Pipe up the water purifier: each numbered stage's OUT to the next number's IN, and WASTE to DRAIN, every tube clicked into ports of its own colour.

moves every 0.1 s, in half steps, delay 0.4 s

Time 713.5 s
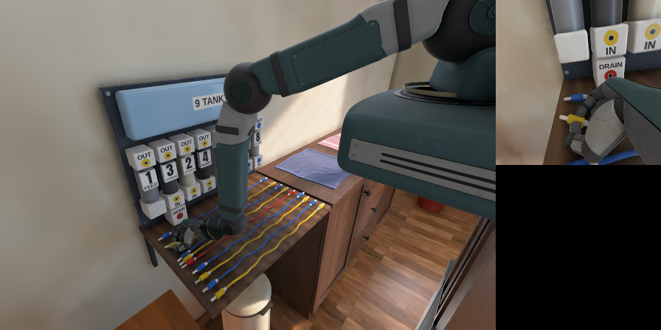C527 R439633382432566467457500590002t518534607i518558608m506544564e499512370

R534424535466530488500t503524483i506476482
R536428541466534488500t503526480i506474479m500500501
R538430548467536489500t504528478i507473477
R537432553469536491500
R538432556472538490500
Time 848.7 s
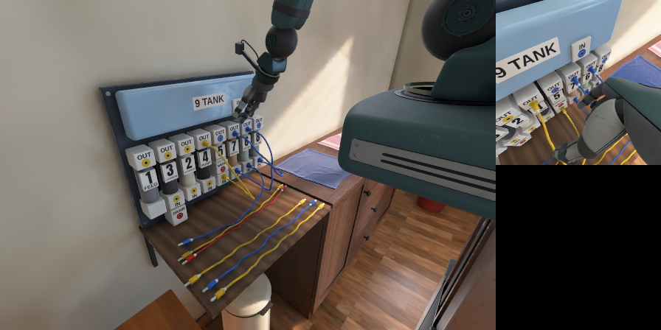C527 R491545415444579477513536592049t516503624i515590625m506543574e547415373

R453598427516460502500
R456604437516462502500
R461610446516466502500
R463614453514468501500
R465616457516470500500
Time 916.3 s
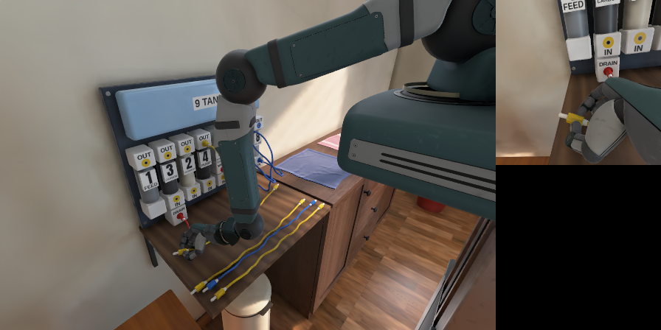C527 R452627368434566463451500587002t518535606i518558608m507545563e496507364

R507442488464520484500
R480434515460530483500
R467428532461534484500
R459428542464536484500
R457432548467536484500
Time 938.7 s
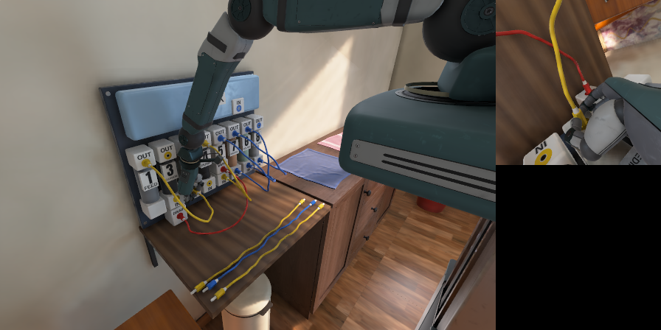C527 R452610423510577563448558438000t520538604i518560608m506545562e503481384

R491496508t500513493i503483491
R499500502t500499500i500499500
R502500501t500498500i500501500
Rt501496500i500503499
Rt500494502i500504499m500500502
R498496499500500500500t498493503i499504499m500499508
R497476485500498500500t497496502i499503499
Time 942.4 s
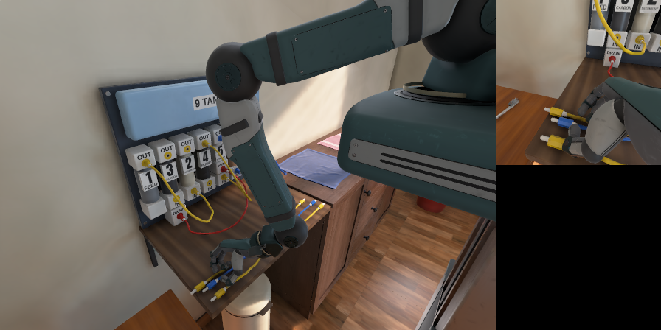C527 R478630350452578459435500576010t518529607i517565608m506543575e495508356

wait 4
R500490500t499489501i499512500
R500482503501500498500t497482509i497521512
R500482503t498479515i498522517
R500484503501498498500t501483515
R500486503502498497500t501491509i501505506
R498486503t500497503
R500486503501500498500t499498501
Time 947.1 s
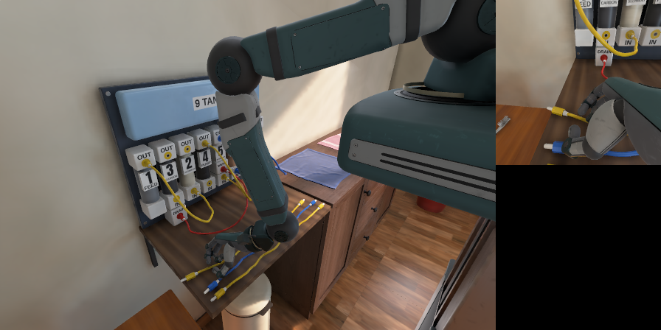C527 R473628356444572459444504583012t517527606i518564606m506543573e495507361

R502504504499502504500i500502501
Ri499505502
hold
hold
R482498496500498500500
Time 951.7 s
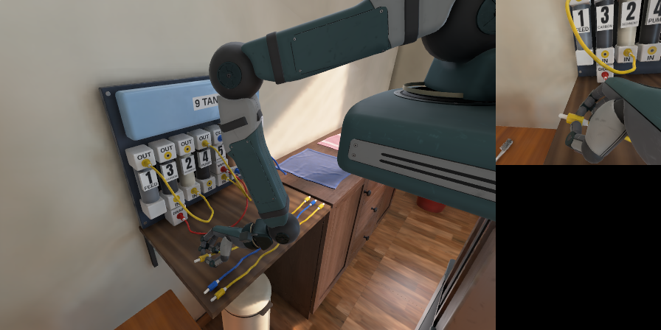C527 R473618359433565464445488583002t517535606i518558609m507545563e496506364

R498410557482522493500
R479426555470526496500
R465444551460530499500
R454470542453532504500
R445492533451532507500
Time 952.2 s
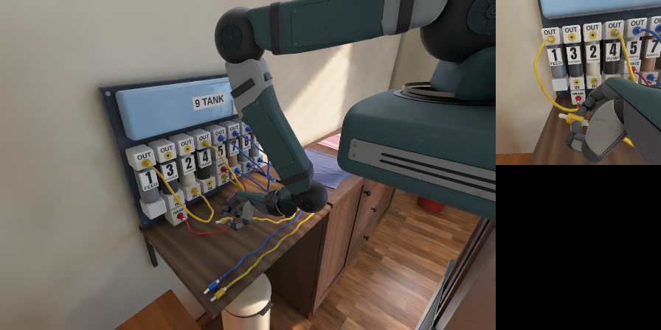C527 R482595372429566475459490590002t517535606i518558609m507545563e499483377

R439508525451532507500
R433516520452530505500
R428526517452530503500
R423532513450532501500
R421536509452532500500
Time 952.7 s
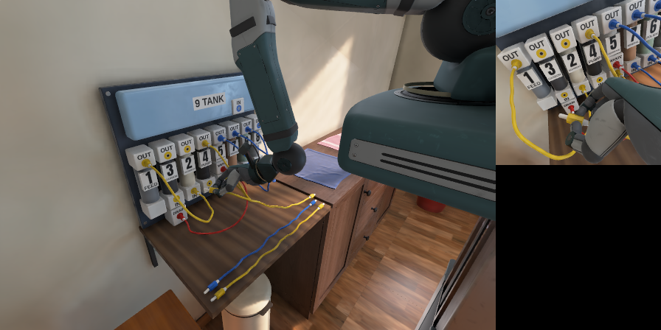C527 R472585383421555472482523596002t517535606i518558609m507545563e503466378

R423540510456532498500
R434546519458536495500
R450552527459538493500
R473550537465538493500
R496546543473534492500
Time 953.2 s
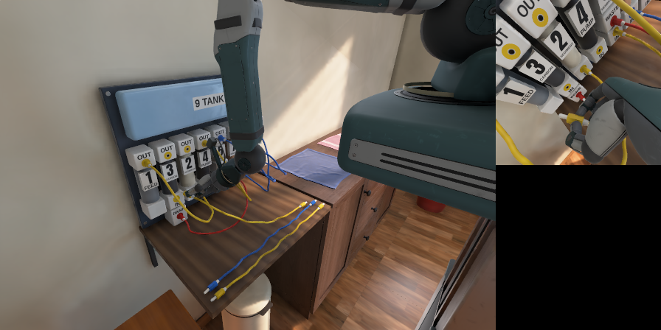C527 R450593386411539476509566575002t517535606i518558609m507545563e500468373

R512538543481528492500
R519530538488520493500
R518520529494514495500
R515512520497508498500
R510508510498504499500
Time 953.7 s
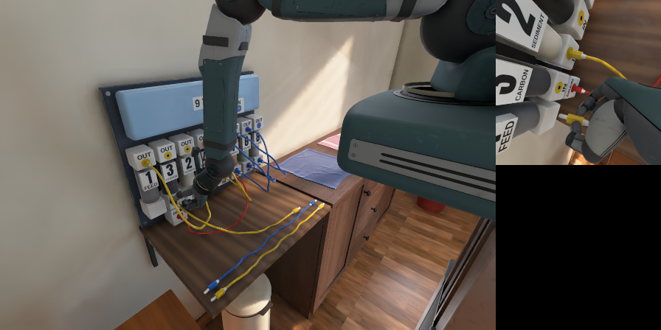C527 R441605395408539494533584544002t517535606i518558609m507545563e499477375

hold
hold
hold
R494498508497496488500
R487496513495492478500
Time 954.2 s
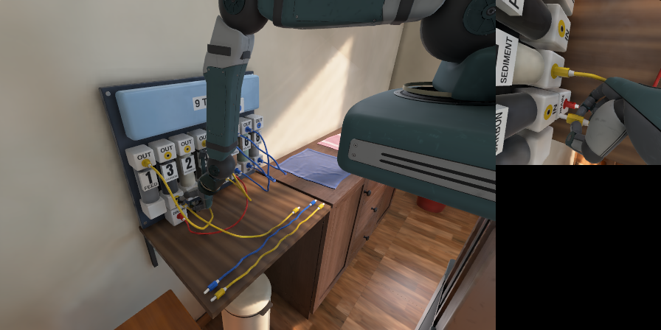C527 R444610401409541501539585537002t517535606i518558609m507545563e500479378

R484496513498494483500
R490498510
R492500507
R492500507500500500500
R493500505
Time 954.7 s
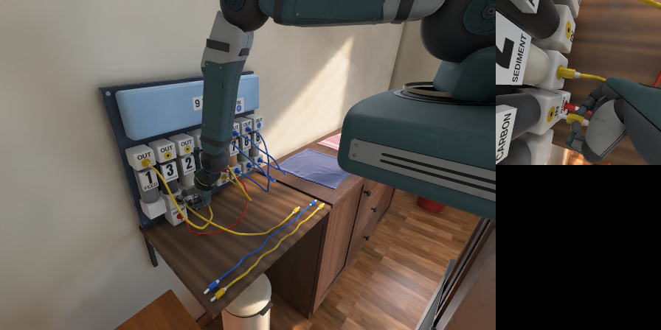C527 R442610403414551497546581537002t517535606i518558609m507545563e500477379

R496500505
R496500505500502500500
R496500505
hold
R498500503
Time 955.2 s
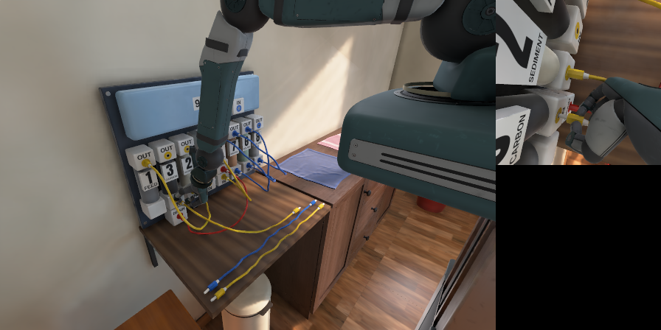C527 R441610404414551496546581537002t517535606i518558609m507545563e500478379

hold
R496500502
R496500502
R493498505499502502500
R491498508499504502500
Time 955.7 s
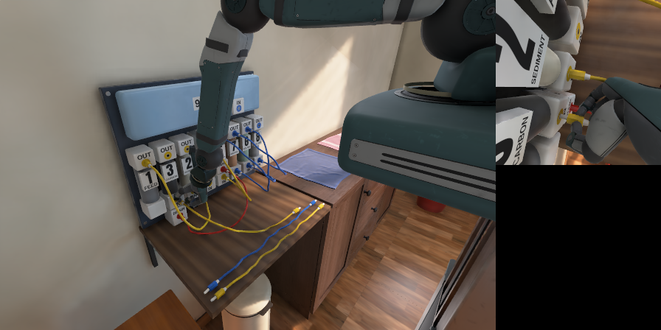C527 R440610405414551497547581536002t517535606i518558609m507545563e501478379

R487496510499504502500
R484496513
R483496515t506529478i507471476
R483494515
R479492517
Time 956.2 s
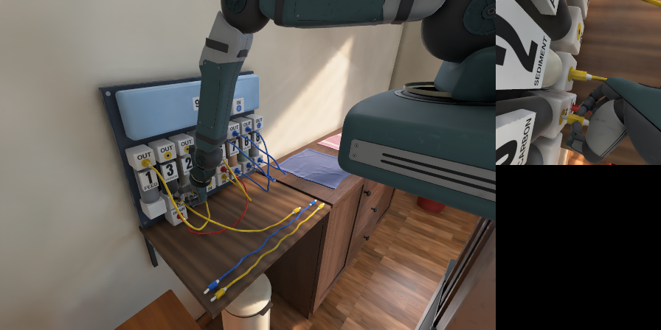C527 R439609405414551498547581535002t516535606i518558609m507545563e501478379

R475492518
hold
hold
hold
R493496505t506521486i505475483
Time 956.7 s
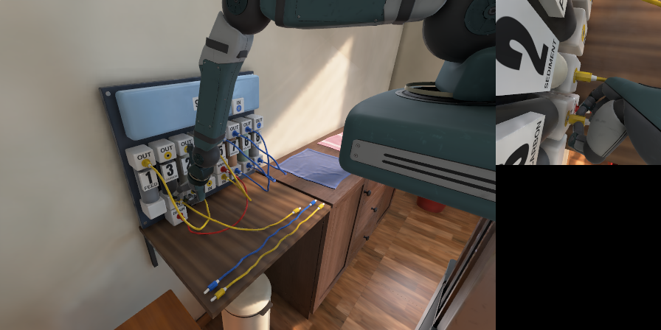C527 R438609407414551498548581534001t514537605i518560609m507545563e501479380

R500498500t502508496i502490496
R500498500t500499500i500501500
R500498500t499497500i499503500
R499498502t500495500i499506500
R502496501500500500500t502493500i499506499m500499505
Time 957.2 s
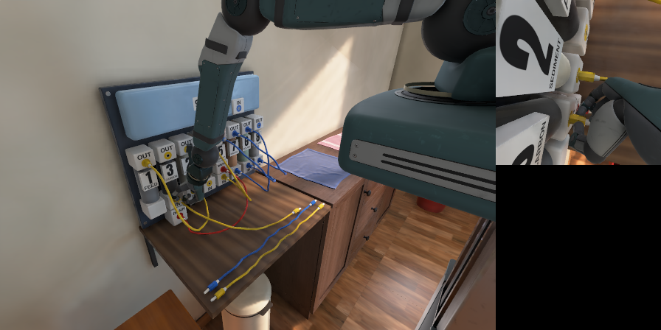C527 R438609407414551499547581534001t514536606i518559609m507545563e501479380

R521482506500502500500t503495500i500504498m500499506
R541462507502502501500t503498500i500501498m500500506
R554444490512488504500m499500506
R563434466524470509500m499499505
R561436449537456511500t501500500
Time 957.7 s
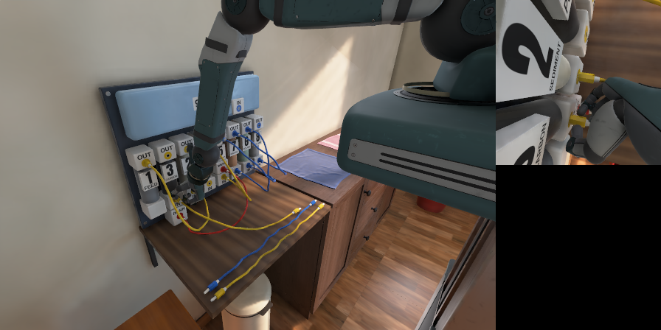C527 R439608408414550499547581534011t515529606i517566609m507544567e501477380

R550446440546448513500m500500502
R545458436550446511500i500499500
R548464436551448510500
R553470440554450510500
R556476442556452506500
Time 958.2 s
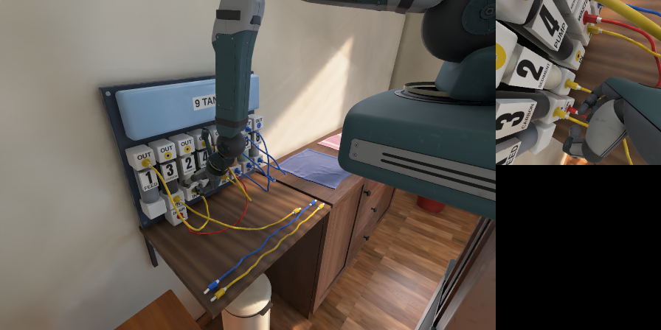C527 R453592398412545486526572564011t517529606i517566607m506543573e504463379

R561488446559454503500
R568500450561456500500
R578510457561460495500
R588516463559466490500
R602524481547478483500
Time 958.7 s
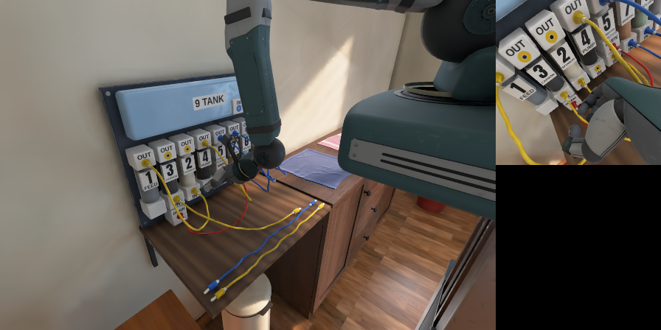C527 R466585385418550472491537592011t517529606i517565607m506544574e503463377

R613532503534490476500
R610536526531498468500
R604538542531498464500
R597540554532498459500
R592542561532498457500
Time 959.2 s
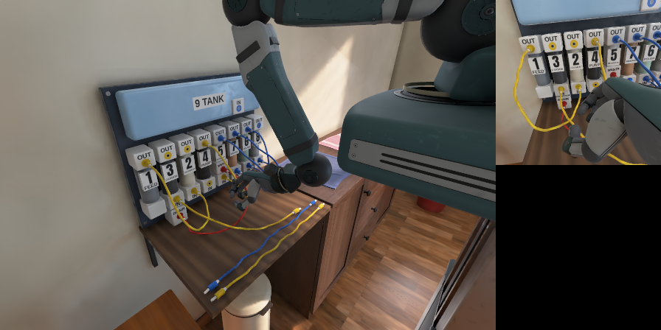C527 R494591378434573481464492593011t517529606i517565607m506544574e502480383

R589544568529498457500
R588544573526500457500
R585544576522498456500
R586544579521498455500
R585546580519496457500
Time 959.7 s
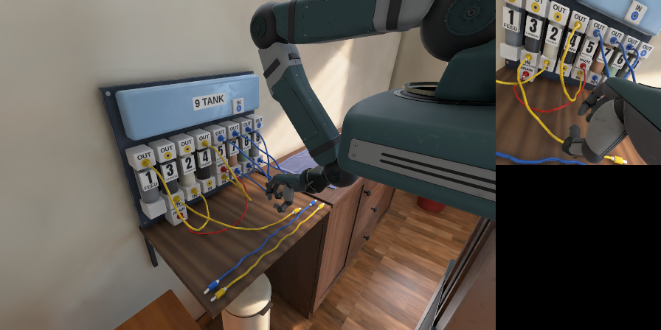C527 R520603393465594504457480588011t517529606i517565607m506544574e518488405

R585546580518492455500
R585544580515488453500
R585544580512486453500
R575540570510486459500
R564534558507486465500
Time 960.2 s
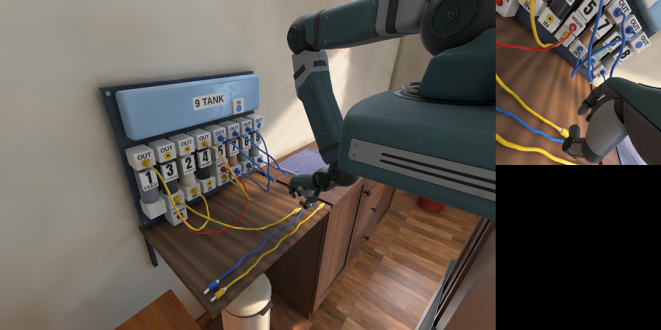C527 R541614412500598521448482583011t517529606i517565607m506544574e538491419

R546526545506490474500
R532518528502492481500
R517508514
hold
hold
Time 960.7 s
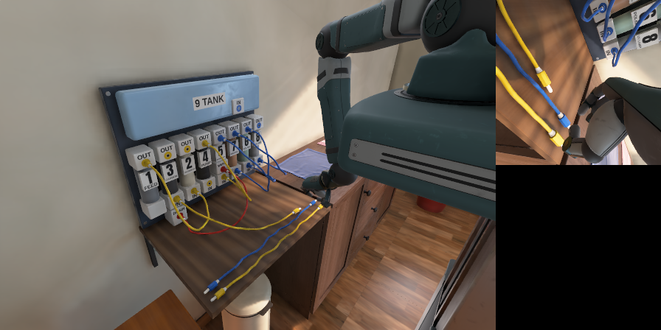C527 R562625431533589532433497575011t517529606i517565607m506544574e561495426

hold
R488504506499500502500
R477508510496498505500
R473514512496498505500
R476520511496498505500
R485524506
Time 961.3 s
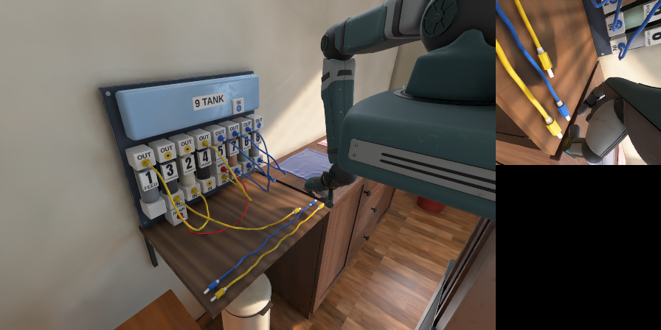C527 R564626433536587533432500573011t517529606i517565607m506544574e562495427

R491520505
R492512504
R491504508
R491502508500498500500
R490504510
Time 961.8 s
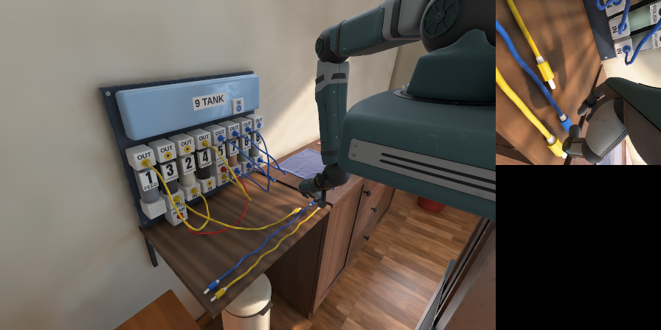C527 R559631436533589531431500573011t517529606i517565607m506544574e559497426

R490506510500498500500
R491508508
R495508503
R499508502
hold
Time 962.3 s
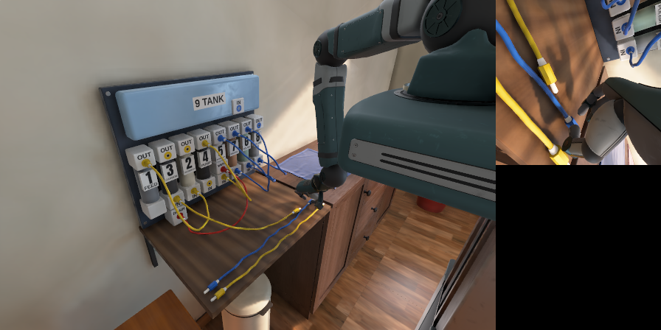C527 R557633438532589531430500572011t517529606i517565607m506544574e557498425

hold
Rt500500501
hold
Rt500505500i500495500
hold
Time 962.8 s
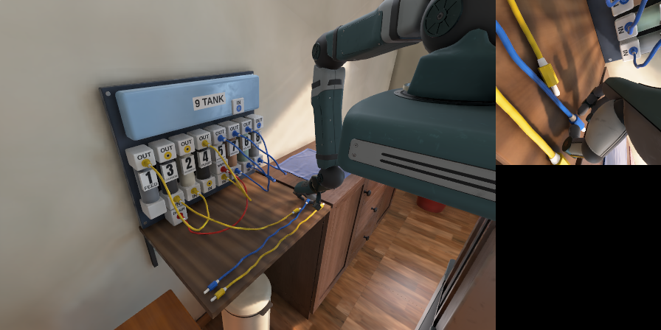C527 R556634439532590531430500571011t517529606i517565607m506544574e557500425

hold
Ri500495500
Rt500498499i500498499
Rt501500499i501497498m500500498
Rt501503498i501496497m500500497
Rm500500497
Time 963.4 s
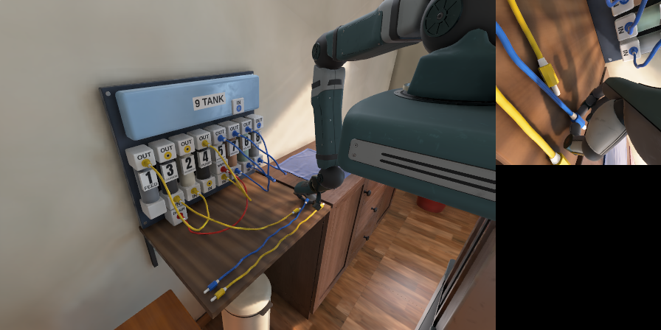C527 R556634439532590531430500571005t517533606i518561608m506544574e557500425

Rt500505498i500495498m500500497
Rm500500497
R500500500500498500500t500505499m500500497
R500500500505494497500i501494498m500500497
R500500500511490493500m500500497
